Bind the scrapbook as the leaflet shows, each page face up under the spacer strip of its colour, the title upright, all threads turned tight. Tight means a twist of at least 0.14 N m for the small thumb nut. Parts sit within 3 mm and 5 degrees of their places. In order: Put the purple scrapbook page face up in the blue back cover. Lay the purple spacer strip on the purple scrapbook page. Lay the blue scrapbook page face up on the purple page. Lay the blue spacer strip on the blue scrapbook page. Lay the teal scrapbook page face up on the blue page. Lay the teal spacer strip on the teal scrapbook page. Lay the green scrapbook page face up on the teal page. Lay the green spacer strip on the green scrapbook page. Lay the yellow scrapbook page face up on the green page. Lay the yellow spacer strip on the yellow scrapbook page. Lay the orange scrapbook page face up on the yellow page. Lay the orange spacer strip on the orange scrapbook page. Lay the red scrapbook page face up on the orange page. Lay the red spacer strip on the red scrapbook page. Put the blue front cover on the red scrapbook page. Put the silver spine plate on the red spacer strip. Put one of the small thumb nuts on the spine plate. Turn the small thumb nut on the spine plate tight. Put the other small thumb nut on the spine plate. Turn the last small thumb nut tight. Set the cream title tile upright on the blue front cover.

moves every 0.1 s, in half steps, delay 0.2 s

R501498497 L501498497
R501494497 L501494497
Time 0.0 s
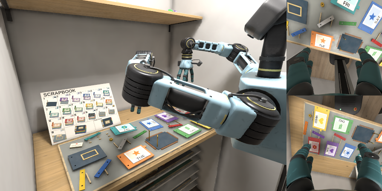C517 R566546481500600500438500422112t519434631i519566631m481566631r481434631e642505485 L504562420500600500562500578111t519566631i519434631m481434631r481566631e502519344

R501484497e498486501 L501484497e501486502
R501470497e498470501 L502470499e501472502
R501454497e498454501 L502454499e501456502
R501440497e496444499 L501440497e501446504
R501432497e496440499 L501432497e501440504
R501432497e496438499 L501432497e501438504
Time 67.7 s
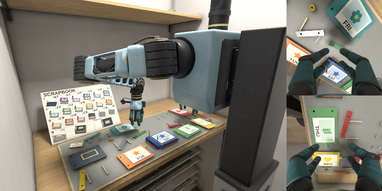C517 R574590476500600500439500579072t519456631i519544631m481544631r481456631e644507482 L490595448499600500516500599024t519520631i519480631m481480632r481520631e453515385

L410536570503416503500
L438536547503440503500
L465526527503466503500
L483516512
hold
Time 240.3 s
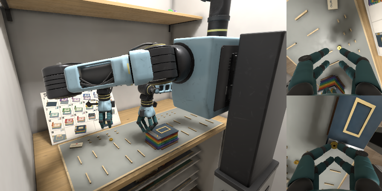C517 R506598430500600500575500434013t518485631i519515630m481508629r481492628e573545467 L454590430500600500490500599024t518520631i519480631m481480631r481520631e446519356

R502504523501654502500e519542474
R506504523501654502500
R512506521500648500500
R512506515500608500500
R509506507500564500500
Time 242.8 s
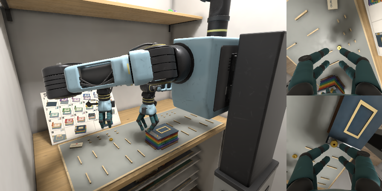C517 R508596430497600494592500460023t518481631i519520631m481519631r481481631e576544471 L454590430500600500490500599024t518520631i519480631m481480631r481520631e446519356

R524498508497342499500
R524500513498342501500
R520500516500340500500
R515500520500340500500
R510498522500342500500e490470508
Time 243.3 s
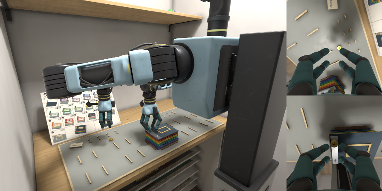C517 R512596430505600494577500564023t518481631i519520631m481520631r481480631e574536474 L454590430500600500490500599024t518520631i519480631m481480631r481520631e446519356

R504498524499342498500
R500498525499342498500
R495498523500344500500
R494500519500362500500
R492502513500386500500
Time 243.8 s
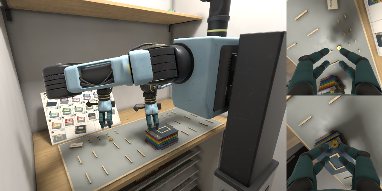C517 R514596435508600502478500598023t518481631i519520631m481520631r481480631e572530476 L454590430500600500490500599024t518520631i519480631m481480631r481520631e446519356

R494506508500418500500
R495510504500444500500
R499510503500466500500
R500508500500482500500
hold
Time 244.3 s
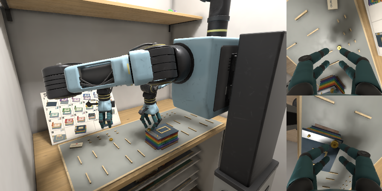C517 R512597438505600507417500556023t518481631i519520631m481520631r481480631e571525477 L454590430500600500490500599024t518520631i519480631m481480631r481520631e446519356

R502502499
hold
hold
Rt500504500i500495500m500496500r500505500
R502498499
Rt500504500
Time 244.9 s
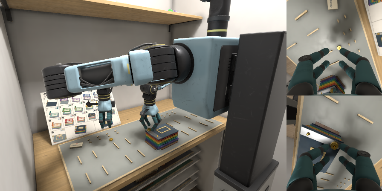C517 R512598438504600507413500549023t518481631i519520631m481520631r481480631e570526476 L454590430500600500490500599024t518520631i519480631m481480631r481520631e446519356

Rt500504500i500501500m500496500r500505500
Rt500499500i500501500m500496500r500505500
Rm500496500
R502500499500504500500m500496500r500505500
R504500499500510500500m500496500r500505500
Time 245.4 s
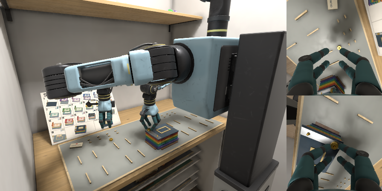C517 R512598438504600507413500549018t518484631i519518631m481514631r481487631e570526476 L454590430500600500490500599024t518520631i519480631m481480631r481520631e446519356

R506498498500522500500m500496500r500505500
R507498495500538500500m500496500r500505500
R510498492500570500500m500496500
R512500487501602502500m500496500
R514500485501624502500t500505498i500492497m500494497r500507496
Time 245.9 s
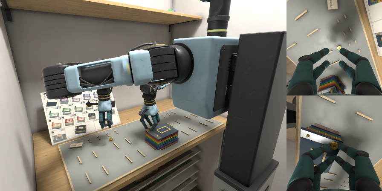C517 R512598438505600507418500558019t518483631i519518631m481509631r481494631e571526476 L454590430500600500490500599024t518520631i519480631m481480631r481520631e446519356

R512500481500634500500t500514494i500478490m500481489r500521488e511534494
R508500480500638500500t501500500i500499500m500498499r500502499e512540492
R503500480500640500500t500505498i500489496m500488494r500512494e512536492
R501502478500640500500t500501501i500495499m500492497r500508497e509534490
R497502480500640500500t500502500e509532490
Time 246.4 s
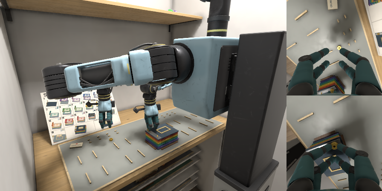C517 R514598435508600501485500599011t518487629i519514630m481507630r481495631e572531476 L454590430500600500490500599024t518520631i519480631m481480631r481520631e446519356

R493502481500640500500e509534488
R490502482500640500500
R486502486500640500500
R485504488500636500500
R487504492500612500500
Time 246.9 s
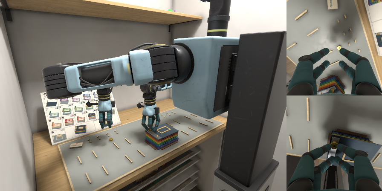C517 R512598431506600494573500568011t518486630i519514630m481507631r481495631e575538474 L454590430500600500490500599024t518520631i519480631m481480631r481520631e446519356

R490502495498584501500
R493502498498562501500
R495502498498552501500
R495502498500550500500
R496502499500548500500
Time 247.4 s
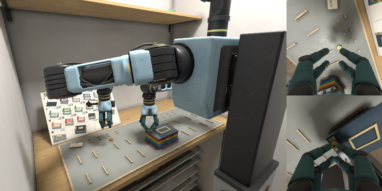C517 R509598430500600492600500501011t518486630i519514630m481507631r481495631e576542472 L454590430500600500490500599024t518520631i519480631m481480631r481520631e446519356

R496502499500548500500
R494504500500546500500
R494504502500546500500
R494502502501546502500
R494502502499548503500
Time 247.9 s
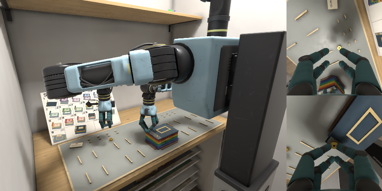C517 R508598430498600492594500467011t518486630i519513630m481507631r481495631e576544471 L454590430500600500490500599024t518520631i519480631m481480631r481520631e446519356

R494502502499548503500
R497502503498546501500
R497504503500546500500
R497504503500546500500t500503499m500491496r500509496
R498504505500548500500
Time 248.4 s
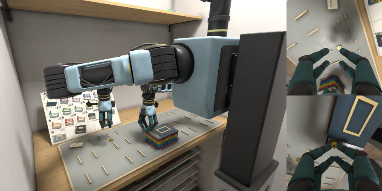C517 R507598431495600493579500438011t518486630i519513630m481507631r481495631e577546470 L454590430500600500490500599024t518520631i519480631m481480631r481520631e446519356

R498502505501548502500
R498502505501548502500
R498502505501546502500
R500504506500546500500
R500504506500546500500
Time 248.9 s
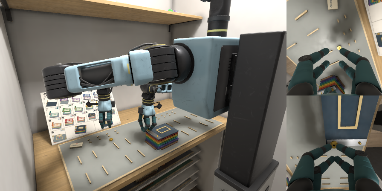C517 R505598432493600496554500416009t518487630i519512629m481507631r481495631e577548468 L454590430500600500490500599024t518520631i519480631m481480631r481520631e446519356

R500504506500548500500
R500504506500548500500e506518487
R500502506501548502500t500503499i500495498m500489495r500511495
R503502508501548502500t500504499i500494498m500488495r500512494
R502502506501544502500i500493498m500487494r500513494
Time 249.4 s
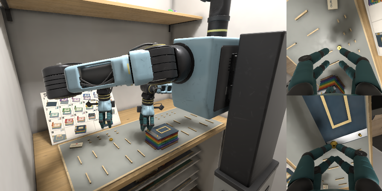C517 R505598433492600498524500403008t518487630i519512629m481507631r481495631e578550467 L454590430500600500490500599024t518520631i519480631m481480631r481520631e446519356

R502504506500532500500t500505499i500493498m500485494r500514493
Rt501505498i500492497m500484492r500516492
Ri500491496m500483492r500517491
Rt501505498i500490496m500482491r500518491
R502504499501500502500t500506498i500488495m500481490r500519490
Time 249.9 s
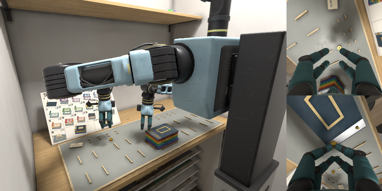C517 R505598434492600500497500400003t518490629i519509629m481506631r481495631e578553465 L454590430500600500490500599024t518520631i519480631m481480631r481520631e446519356

Rt500507497i500487494m500480489r500520488
Rt500508496i500486493m500479488r500521487
R503504501501502502500t500509496i500485492m500478487r500523486
R503504501501514502500i500484492m500477486
R503504503500526500500t500510495i500483491m500475485r500524485
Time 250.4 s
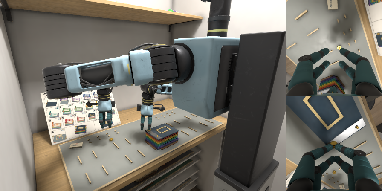C517 R505598434492600500496500400003t518489629i519509629m481506631r481496631e578553465 L454590430500600500490500599024t518520631i519480631m481480631r481520631e446519356

R502504506500536500500t501511495i500482490m500474484r500525484
R503504508500542500500t501512495i500481490r500526483e501504497
R505504507501546502500t501513494i500480489m500473482r500527482e501496504
R505504507501544502500t501514494i500479488m500472482r500528481e502496506
R504504505501536502500t501514493i500478487m500471480r500529480
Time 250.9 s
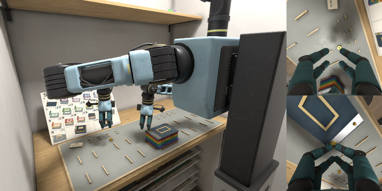C517 R505598435492600502479500402003t518489629i519509628m481506631r481496631e579554464 L454590430500600500490500599024t518520631i519480631m481480631r481520631e446519356

R502500499500496500500t501515492i500477486m500470479r500530478e500500500
Rt501516492i500476485m500469478r500531477
hold
Rt501517491i500474483m500467476r500533475
hold
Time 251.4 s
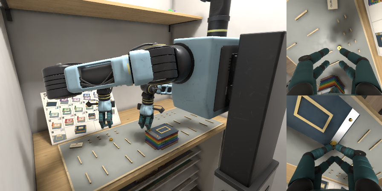C517 R505598436492600503466500406003t518489629i519509628m481506631r481496631e579553464 L454590430500600500490500599024t518520631i519480631m481480631r481520631e446519356

hold
R504500501500508500500
R505500502500518500500
R505500502500526500500
R505500502500528500500
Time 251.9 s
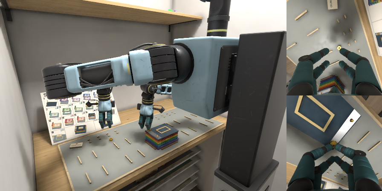C517 R505598436492600503467500405003t518489629i519509628m481506631r481496631e579553464 L454590430500600500490500599024t518520631i519480631m481480631r481520631e446519356

R505500502500522500500
hold
R503500501
hold
hold
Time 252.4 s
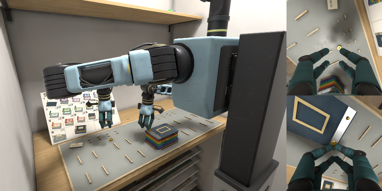C517 R505598436493600504454500411003t518489629i519509628m481506631r481496631e579554463 L454590430500600500490500599024t518520631i519480631m481480631r481520631e446519356

R502500499501502502500
R503500501501510502500
R505500502501518502500
R505500502500526500500
R505500502500528500500
hold
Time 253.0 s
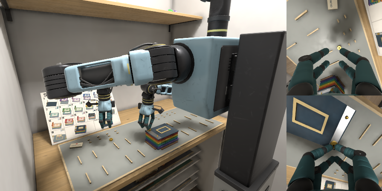C517 R505598436493600504450500414003t518489629i519509628m481506631r481496631e579555463 L454590430500600500490500599024t518520631i519480631m481480631r481520631e446519356

R504500501500512500500
hold
hold
hold
Ri500474484r500533476
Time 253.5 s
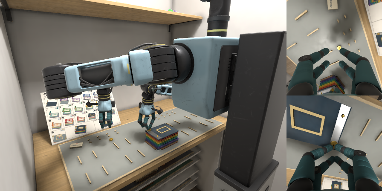C517 R506598437494600505440500420003t518490629i519509628m481506631r481496631e579555462 L454590430500600500490500599024t518520631i519480631m481480631r481520631e446519356

Rt501510495i500483490m500478485r500522485
Rt501497500i500500499m500500496r500499496
Rt501488502i500514502m500516500r500482500
Rt501486503i500517503m500518501r500481501
Rt501486503
Rt500495501i500507502
Ri500502500
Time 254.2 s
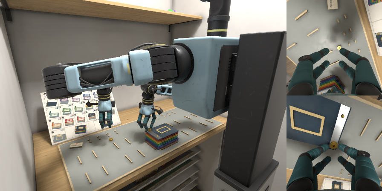C517 R506598437494600505439500421026t518478631i519520630m481519631r481481631e579555462 L454590430500600500490500599024t518520631i519480631m481480631r481520631e446519356

R502498499t500502500
hold
Rt500501500
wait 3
R502496499
R502488499
R502480499
R504472501
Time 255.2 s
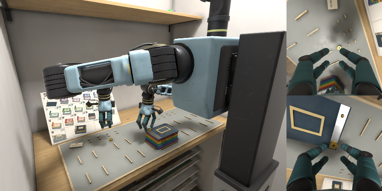C517 R506598437494600505439500421032t519476631i519524631m481524631r481476631e579555462 L454590430500600500490500599024t518520631i519480631m481480631r481520631e446519356

R507468502 L504500501
R519474512499498498500 L510510505
R536484525497494497500 L521524512
R560496545495490493500 L536548523
R577504556492486490500 L547564532
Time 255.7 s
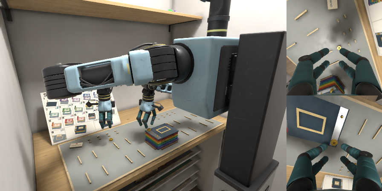C517 R506593437494600505439500421032t519476631i519524631m481524631r481476631e579554463 L454591431500600500490500599024t518520631i519480631m481480631r481520631e446519356

R574510553494486489500 L544562529
R561512540495490491500 L534550520
R538508523 L520530510
hold
R507502502499498498500 L504506501
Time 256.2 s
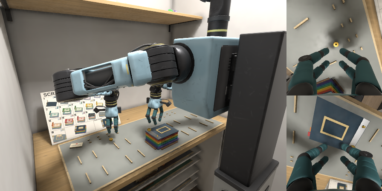C517 R519593446499600501446500416032t519476631i519524631m481524631r481476631e590554470 L461601436500600500490500599024t518520631i519480631m481480631r481520631e447525364

hold
hold
L502498499
hold
hold
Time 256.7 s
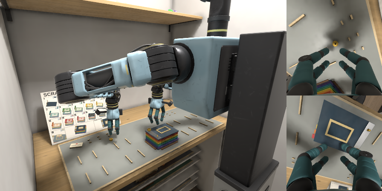C517 R521594448500600500447500415032t519476631i519524631m481524631r481476631e592554471 L462604436500600500490500599024t518520631i519480631m481480631r481520631e448526364

L500508500
L500516500
L499528503500498500500
L499532503
L499536503
L499534503501498502500
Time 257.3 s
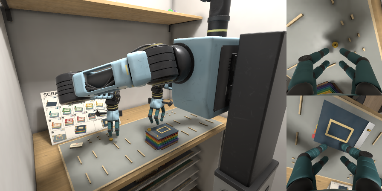C517 R521594448500600500447500415032t519476631i519524631m481524631r481476631e592554471 L462606437500600500489500599024t518520631i519480631m481480631r481520631e448526365

L499530503
L501526502
L502518499
L502510499500500500500
L502504499
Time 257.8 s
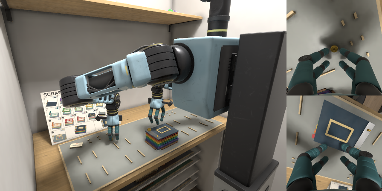C517 R521594448500600500447500415032t519476631i519524631m481524631r481476631e592554471 L461613437500600500488500599024t518520631i519480631m481480631r481520631e449529367

hold
L502500499
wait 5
Lt500494500i500506500m500506500r500495500
hold
Lt500494500i500506500m500506500
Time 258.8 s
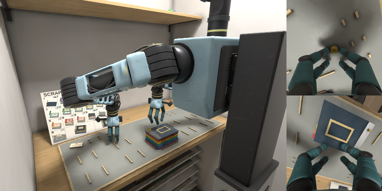C517 R521594448500600500447500415032t519476631i519524631m481524631r481476631e592554471 L461614437500600500488500599024t518520631i519480631m481480631r481520631e450530367

Lt500494500i500506500m500506500r500495500
Lt500499499i500501499m500506499r500495500
Lt500500499i500500499m500506500
Lm500505500r500495500
Lm500505500r500495500
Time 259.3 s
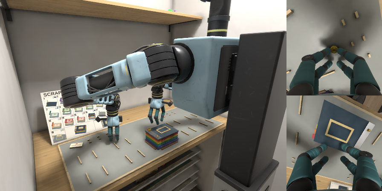C517 R521594448500600500447500415032t519476631i519524631m481524631r481476631e592554471 L461614437500600500488500599013t518514632i519485632m481488631r481513631e450530367

Lm500504500r500495500
Lr500495500
Lt500495499i500507498m500507497r500494498
Lt500494498i500509497m500509496r500493496
Lt500494498i500509497r500492496
Lt500495498m500509496
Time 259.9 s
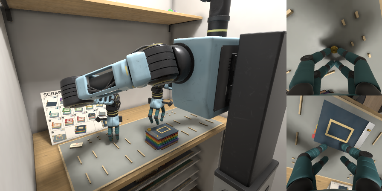C517 R521594448500600500447500415032t519476631i519524631m481524631r481476631e592554471 L461614437500600500488500599014t518515631i519485631m481494632r481507631e450530367

Lt500496499i500507498
Lt500496499i500506498m500510495r500490496
Li500507497m500512494r500489495
Lt500496498i500508496m500513493r500488494
Lt500495498i500510496m500514493r500487493
Lt500494497i500511495m500515492r500485492
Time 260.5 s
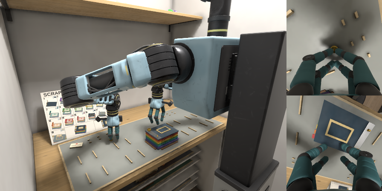C517 R521594448500600500447500415032t519476631i519524631m481524631r481476631e592554471 L461614437500600500488500599003t518509629i519490629m481495631r481507631e450530367

Lt500493497i500512495m500516491r500484492
R504496501 L502498499i500513494m500517491
R508488504 L502484499t500492497i500514494m500518490r500482491
R516482509e511484519 L508462497500494500500t500491496i500516493m500520489r500481490
R538480525e535476532 L528424496500482500500t500490495i500517492m500521488r500480489
R566482545e567474540 L557396493500462500500t500489495i500518491m500522487r500479488
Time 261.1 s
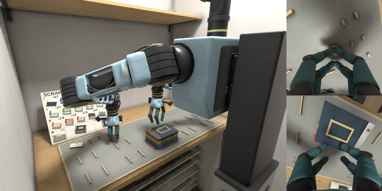C517 R521593448500600500447500415032t519476631i519524631m481524631r481476631e592554471 L461613437500600500488500599002t519509629i519491629m481496631r481506631e450530367

R600482569 L597388487500434500500t500488494i500519490m500523486r500478487
R626482587 L636396482500408500500i500520489m500524485r500477486
R645482600 L664426478497388499500t500487493i500521488m500525484r500476485e507498538
R651482604 L682456474497376499500t500486493i500522487m500526483r500475484
R643482600 L688480474497370499500i500523486m500527482r500474483
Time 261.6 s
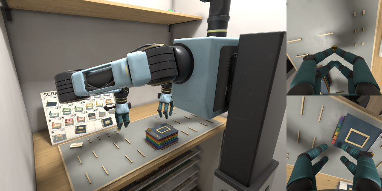C517 R537590460499600500447500415032t519476631i519524631m481524631r481476631e608549478 L477594435499600501452499587002t519509629i519491630m481496631r481506630e448525365

R627484589 L682494474499372498500t500485492i500524485m500528481r500473482
R598486567 L657500477499388498500t500484491i500525484m500528480r500472481
R566490545 L626506479499412498500t500483491i500526483m500529479r500471480
R536494523 L584516485499442498500i500527482m500530478r500470479
R516498509 L547522490501466497500t500482490i500528481m500531477r500469478
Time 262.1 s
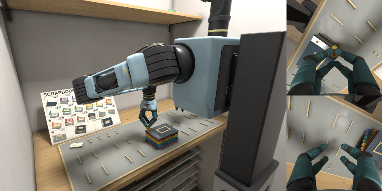C517 R563587478499600500447499415032t519476631i519524631m481524631r481476631e638536479 L511591431499600500403499523002t519509629i519491630m481496631r481506630e454532379

R505500502 L521518495t500481489i500529480m500532476r500468477
hold
L503504497
hold
hold
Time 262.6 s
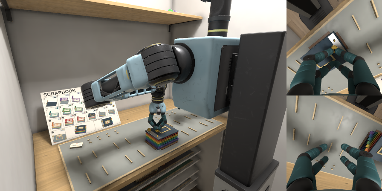C517 R566586480500600500447500415032t519476631i519524631m481524631r481476631e642533478 L520594430500600500400500502002t519509629i519491630m481496630r481506630e459537384

hold
hold
hold
R499498496 L497500497
R498498494
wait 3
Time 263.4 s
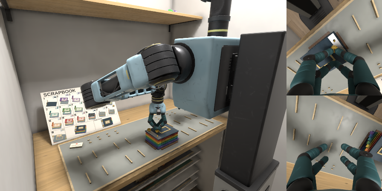C517 R566586480500600500447500415032t519476631i519524631m481524631r481476631e642533478 L520594430500600500400500502002t519509629i519491630m481496630r481506630e459537383

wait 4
L500498494
L499498490
L499500485
L500500483
L500500483
L500498483
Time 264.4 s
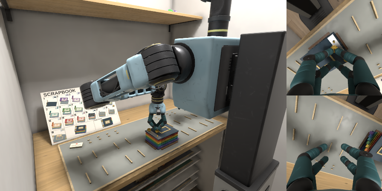C517 R566586480500600500447500415032t519476631i519524631m481524631r481476631e642533478 L519594429500600500400500502002t519509629i519491630m481496630r481506630e458537383

R499500498 L500498483
L501502485
L500508489
L500512494
L499514496
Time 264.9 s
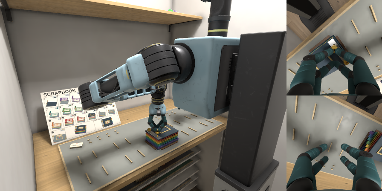C517 R566586480500600500447500415032t519476631i519524631m481524631r481476631e642533478 L519594426500600500400500502002t519509629i519491630m481496630r481506630e457538381

L499512498
L499510498
hold
hold
hold
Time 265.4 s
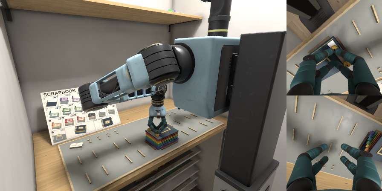C517 R566586480500600500447500415032t519476631i519524631m481524631r481476631e642533478 L519596425500600500400500502002t519509629i519490630m481496630r481506630e458538380

hold
L501500497500506500500
L503500497500518500500
L509500495500558500500
L516500492500602500500e500476525
L521500488501636502500e498468530
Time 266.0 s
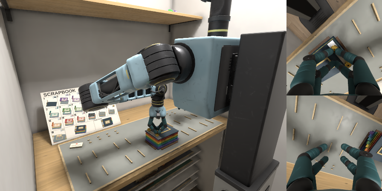C517 R566586480500600500447500415032t519476631i519524631m481524631r481476631e642533478 L520597425500600500400500508002t519509629i519491630m481496630r481506630e458538380

L519500483501652502500e498464530
L518500479500658500500e499464526
L512500475500658500500e497462520
L507500472500660500500
L501500472500660500500
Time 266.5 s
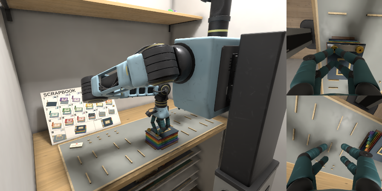C517 R566586480500600500447500415032t519476631i519524631m481524631r481476631e642533478 L524597423500600500448500585002t519509629i519491630m481496630r481506630e457533385

L495500472500660500500
L489502474500658500500
L486502477500658500500e488452502
L481502481500660500500
L476502487500660500500
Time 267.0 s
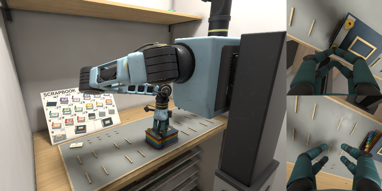C517 R566586479500600500447500415032t519476631i519524631m481524631r481476631e642533478 L524597418500600500553500585002t519509629i519491630m481496630r481506630e456525387

L474502492500660500500
L473502497500660500500
L473502503500660500500
L475502509500660500500e501450508
L479502514500658500500
